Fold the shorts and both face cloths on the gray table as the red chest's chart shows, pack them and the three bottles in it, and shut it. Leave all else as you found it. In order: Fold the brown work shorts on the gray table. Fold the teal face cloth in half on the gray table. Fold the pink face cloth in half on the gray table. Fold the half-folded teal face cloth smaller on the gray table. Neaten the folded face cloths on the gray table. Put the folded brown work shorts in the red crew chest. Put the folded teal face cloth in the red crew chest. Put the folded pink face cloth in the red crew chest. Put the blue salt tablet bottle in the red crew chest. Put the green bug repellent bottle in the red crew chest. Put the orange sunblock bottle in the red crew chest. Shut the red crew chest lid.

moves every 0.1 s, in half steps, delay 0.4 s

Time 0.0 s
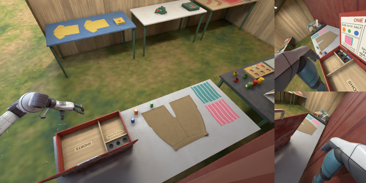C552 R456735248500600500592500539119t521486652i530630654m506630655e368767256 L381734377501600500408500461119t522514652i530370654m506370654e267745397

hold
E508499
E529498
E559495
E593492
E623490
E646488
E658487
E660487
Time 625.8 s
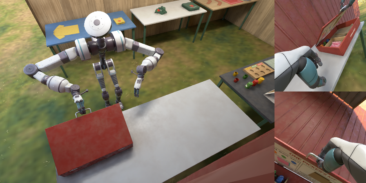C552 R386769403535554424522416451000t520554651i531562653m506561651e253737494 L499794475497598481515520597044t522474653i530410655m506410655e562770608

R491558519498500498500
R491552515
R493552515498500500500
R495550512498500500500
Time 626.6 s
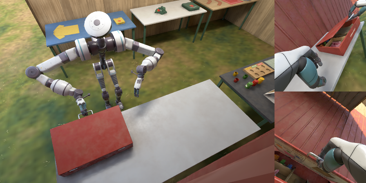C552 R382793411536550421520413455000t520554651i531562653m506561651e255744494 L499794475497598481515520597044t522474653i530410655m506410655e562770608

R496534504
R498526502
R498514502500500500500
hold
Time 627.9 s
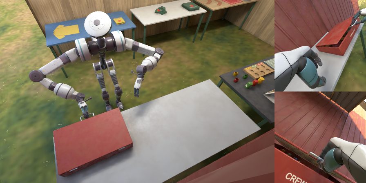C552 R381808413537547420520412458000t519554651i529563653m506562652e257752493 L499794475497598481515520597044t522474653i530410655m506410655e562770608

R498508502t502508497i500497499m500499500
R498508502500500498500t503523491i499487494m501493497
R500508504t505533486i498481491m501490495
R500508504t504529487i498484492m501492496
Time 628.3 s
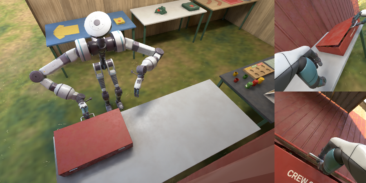C552 R381810413537547420520412458000t520547652i531565654m505568654e258753493 L499794475497598481515520597044t522474653i530410655m506410655e562770608

R500508502t503521491i496490495m500496498
R500508504t504523489i493491495m501494497
R500508504498500502500i494490495
R498508502i496487494
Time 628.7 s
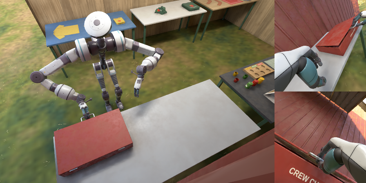C552 R381812413537546419519411458000t520556650i536558651m505563652e258754492 L499794475497598481515520597044t522474653i530410655m506410655e562770608

R498510502t506523489i497486493
R498508502500500500500
R500508502
R500506504t505524490i492489495
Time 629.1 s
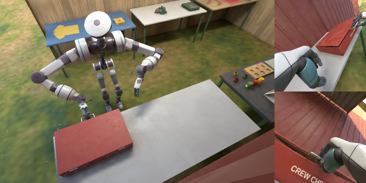C552 R381814414537546419519411459000t519557649i533560652m506563652e259756492 L499794475497598481515520597044t522474653i530410655m506410655e562770608

R500508504
R500508504i494487494
R498508500498500500500t508522490i499481491
R498508500
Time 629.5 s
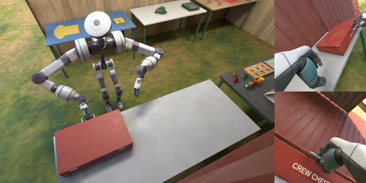C552 R381816413537546419519411458000t520557649i535559652m506563652e259757492 L499794475497598481515520597044t522474653i530410655m506410655e562770608

R500510502t506522490m501491496
R500508502e504500496
R500510502t505521490e504500496
R500514502t505521490e506504496
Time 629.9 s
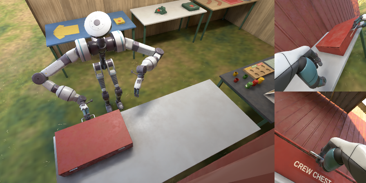C552 R381818414537545418518411459000t519559650i533561653m505565653e260758492 L499794475497598481515520597044t522474653i530410655m506410655e562770608

R500518502
R500500500500500500500
R498496502i495481491
hold
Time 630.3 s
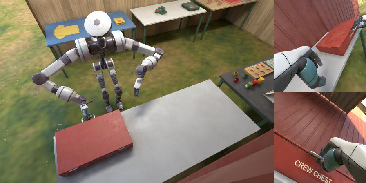C552 R381819413537544418518410459000t519560649i533562653m505565654e261759491 L499794475497598481515520597044t522474653i530410655m506410655e562770608

hold
Ri497481490
Ri497480490
R500500500
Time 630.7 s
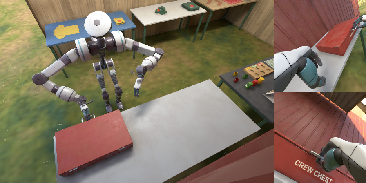C552 R381819413537545419518411459000t519560649i532562653m505565654e261759491 L499794475497598481515520597044t522474653i530410655m506410655e562770608

hold
Rt506521490i497481491
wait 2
R500500500i497481490m502490495
Rt505521490
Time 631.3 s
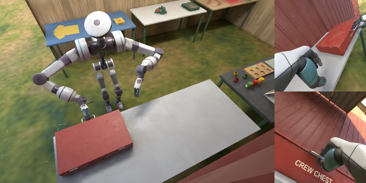C552 R381819413537544418518410459000t518560649i531561653m505565654e261759491 L499794475497598481515520597044t522474653i530410655m506410655e562770608

Rt504520490i498482491m501491496
Rt504519489i499482491m499491495
Rt502513493i501488495m499494497
Rt502503498i506497499m500499500
Rt501498500i506503502m501503502
Rt499496500i502505502m500504502
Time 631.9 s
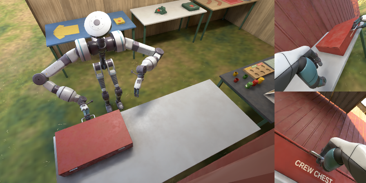C552 R381819413537544418518410459000t516559649i528562653m505566655e261760491 L499794475497598481515520597044t522474653i530410655m506410655e562770608

Rt499496499i501504501m499504501
Rt499496499i501502500m499504500
Rt499495500i500503500m500505500
Rt501490502i499508500m501508500
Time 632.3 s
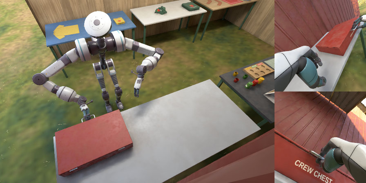C552 R381819413537544418518410459000t517558649i533563654m504567655e261759491 L499794475497598481515520597044t522474653i530410655m506410655e562770608

Rt502487504i499510501m501511500
Rt503489504m501511500
Rt503493503i499506501m502510501
Ri498505500m502509501
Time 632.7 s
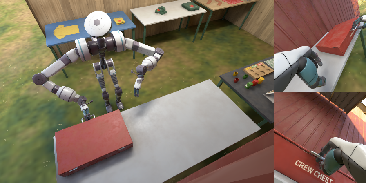C552 R381819413537544418518410459000t516553648i534567655m504570655e261759491 L499794475497598481515520597044t522474653i530410655m506410655e562770608

R500496500t502497501i498507500m502508502
R498498502t501497501i498509500m502508502
R494496506t501496500i498509500m501508502
R494494506t501496500i497510500m501508501
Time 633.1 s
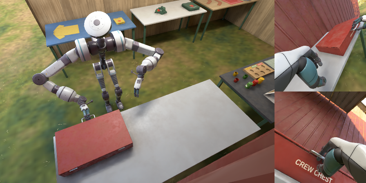C552 R381819414537545419518410459014t519540652i532573655m506577653e261759491 L499794475497598481515520597044t522474653i530410655m506410655e562770608

R496494506t501497500m501505501
R497496508t501495500i500504500m498500500
R497498508t500495500i502501500
R496498506t500495500i502501500m498500499
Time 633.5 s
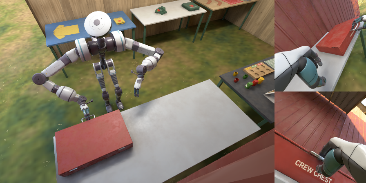C552 R381819414537544418518410459024t520537653i530580654m508583654e260759492 L499794475497598481515520597044t522474653i530410655m506410655e562770608

R496496506m499501500 Lt500502500i499498500m500498500
R497494510
R495492514t500498500m500501500 Li500498500
R493492517 Lt500503500i500497500m500497500
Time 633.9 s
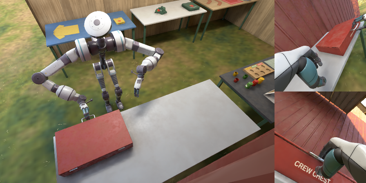C552 R380818416537544418518410459035t521531653i529587654m506586655e259757492 L499794475497598481515520597044t522474653i530410655m506410655e562770608

R491490517t500497500i500502500m500502500 Lt500501500i500499500m500499500
R489490517t500496500i500503500m500503500 Lt500504500i500496500m500496500
R489488519t500497500 Lt500501500i500499500m500499500
R490488521t500495500i500505500m500505500 Lt500504500i500496500m500496500
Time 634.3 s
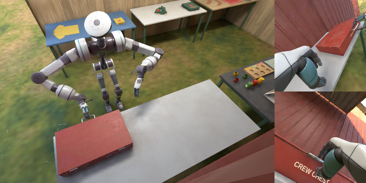C552 R379817418537544418518410459038t521529653i530588654m506588654e258756493 L499794475497598481515520597047t522476653i530408655m506408655e562770608

R488488521t500498500i500502500m500502500 Lt500501500i500499500m500499500
R486486523t500495500i500505500m500505500 Lt500504500i500496500m500496500
R484486523t500498500i500502500m500502500 Lt500501500i500499500m500499500
R482486523t501495500i500505500m500505500 Lt500504500i500496500m500496500
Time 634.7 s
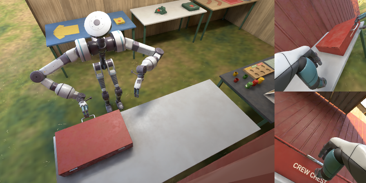C552 R377815422537545418518410459044t521526653i530590654m506590654e256753495 L499794475497598481515520597053t521479653i530405655m506405655e562770608

R480486522500498500500t501498500i500501500m500501500 Lt500501500i500499500m500499500
R480486522500496502500t500495500i500504500m500504500 Lt500504500i500496500m500496500
R478486522502496502500t500498500i500501500m500501500 Lt500501500i500499500m500499500
R476484522502494502500t500495500i500505500m500504500 Lt500505500i500496500m500496500
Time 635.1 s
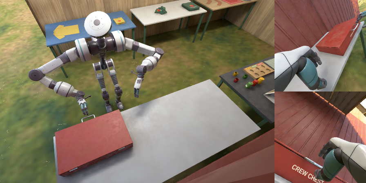C552 R374812426537544418518410459053t521522653i530595654m506595654e254749497 L499794475497598481515520597059t521481653i530402655m506402655e562770608

R471484518502494502500t500499500i500501500m500501500 Lt500501500i500499500m500499500
R471484514502494502500t500496500i500504500m500504500 Lt500505500i500496500m500496500
R471486514502494500500t500499500i500501500m500501500 Lt500501500i500499500m500499500
R469486512502494500500t500496500i500504500m500505500 Lt500505500i500495500m500496500
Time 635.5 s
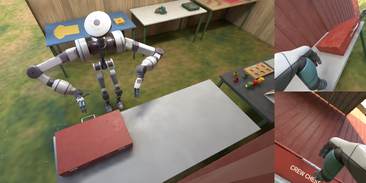C552 R369809432538546420520411459060t521518653i530598654m506598654e250740500 L499794475497598481515520597065t521484653i530399655m505399655e562770608

R467488511502492502500t500499500i500501500m500501500 Lt500502500i500498500m500499500
R467488509502492502500t500496500i500504500m500504500 Lt500505500i500495500m500495500
R466490507502492502500t500499500i500501500m500501500 Lt500502500i500499500m500498500
R466490505504492502500t500496500i500504500m500504500 Lt500505500i500496500m500495500
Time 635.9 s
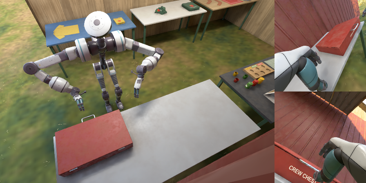C552 R363806435541547422522412459066t521515653i530601654m506601654e247730504 L499794475497598481515520597071t521488653i530397655m505396655e562770608

R468490502504492502500t500499500i500501500m500501500 Lt500502500i500498500m500498500
R468490500502494502500t500496500i500504500m500504500 Lt500505500i500495500m500495500
R470492500502494502500t500499500i500501500m500501500 Lt500502500i500498500m500498500
R470492500502494502500t500496500i500504500m500504500 Lt500505500i500495500m500495500
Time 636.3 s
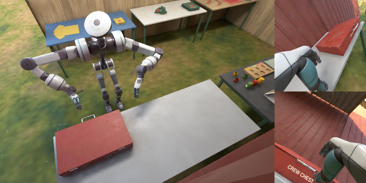C552 R357804437545549425526413459072t521512653i530604654m506604654e246720507 L499794475497598481515520597079t521492654i530393655m505392655e562770608

R472492500502492502500t500499500i500501500m500501500e495464518 Lt500503500i500497500m501497500
R472492498502492502500t500496500i500504500m500504500e496470520 Lt500506500i500494500m501494500
R474492498502494502500t500499500i500501500m500501500 Lt500503500i500497500m500497500
R476494498502494502500t500496500i500504500m500504500 Lt501505500i500495500m500495500
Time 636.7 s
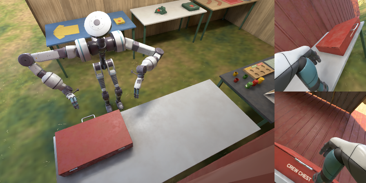C552 R351802437548551428528414458078t521509653i530607654m506607654e245713510 L499794475497598481515520597087t521495654i530389655m505388655e562770608

R478496498502494502500t500499500i500501500m500501500
R480496498502494502500t500496500i500504500m500504500 Lt500506500i500495500m500494500
R484496499502496500500t500493500i500506500m500506500 Lt500507499i500494500m500492499
R492498499502498500500t500490500i500509500m500509500 Lt500509498i500491498m500490499
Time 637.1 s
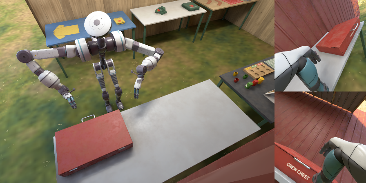C552 R345800437551553432532415458084t521506653i530610654m505610654e244705514 L499794475497598481515520597098t521501654i530383655m506383655e562770608

Rt500489500i500508501m500510500 Li500494499m500493500
R500500500t501489499i500509500m500511500 Li500496499
Rt501491499i500507499m500510500
Ri500506499
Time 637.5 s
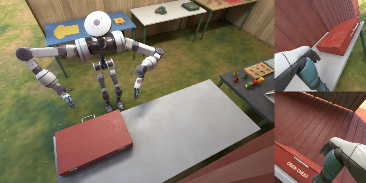C552 R341799437553554434534416458095t521501653i530616654m505616654e245702515 L499794475497598481515520597113t521508653i530375655m506375654e562770608

hold
R498500500
hold
hold
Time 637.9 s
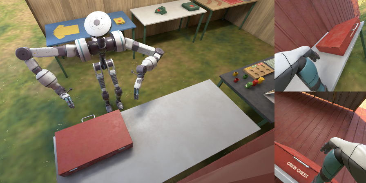C552 R341799437553554435534416458118t522488652i530626655m505628655e245702515 L499794475497598481515520597119t521514652i530370653m506370655e562770608

hold
hold
hold
hold
